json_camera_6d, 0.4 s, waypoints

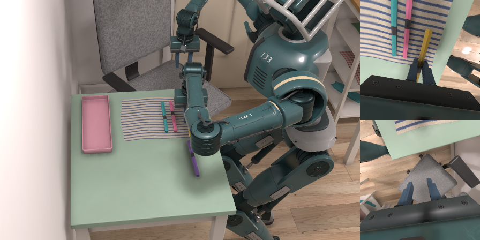R 13 -220 2020, -6 72 69, -99 5 -13, 36. L 32 -4 1809, -5 74 67, 99 -2 10, 13. Base. Camera 1290, 6 -73 -68
{"right": {"position": [0.013, -0.220, 2.020], "rotation": [0.126, 0.688, -0.714, -0.990, 0.046, -0.130], "gripper": 0.036}, "left": {"position": [0.032, -0.004, 1.809], "rotation": [-0.090, -0.675, 0.733, 0.995, -0.022, 0.102], "gripper": 0.013}, "base": [0.000, 0.000, 0.000]}

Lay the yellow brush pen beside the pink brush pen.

{"right": {"position": [0.012, -0.220, 2.020], "rotation": [0.127, 0.687, -0.716, -0.990, 0.046, -0.131], "gripper": 0.036}, "left": {"position": [0.005, -0.038, 1.870], "rotation": [-0.121, -0.679, 0.724, 0.991, -0.039, 0.129], "gripper": 0.008}, "base": [0.000, 0.000, 0.000]}
